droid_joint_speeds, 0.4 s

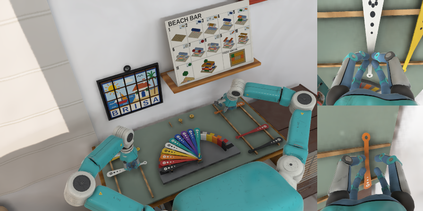R joints 110 75 -84 97 -90 73 -88, 604 -310 48, 43 0 -90, 64 -70 31, 32, tips 0 -23 124, 23 0 123, 0 23 123, -23 0 123. L joints 133 80 -107 112 -63 82 94, 449 288 45, 1 0 -100, 73 69 1, 12, tips 0 14 122, 11 0 121, 0 -12 122, -13 0 122. Torso joints 192. Base. Camera -361 352 1061, 73 -21 -64, -36 -93 -11

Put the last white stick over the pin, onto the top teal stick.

[0.00, 0.00, 0.00, 0.00, 0.00, 0.00, 0.00, 0.74, 0.000, 0.000, 0.000, 0.000, 0.000, 0.000, 0.000, 0.000, 0.000, 0.000, 0.000, 0.000, 0.00, -0.42, 0.34, -0.12, 0.19, 0.10, -0.75, 1.00, 0.000, -0.003, -0.002, -0.003, 0.000, -0.003, 0.000, 0.003, -0.003, 0.003, 0.000, -0.002, 0.000, 0.000, 0.000, 0.000]
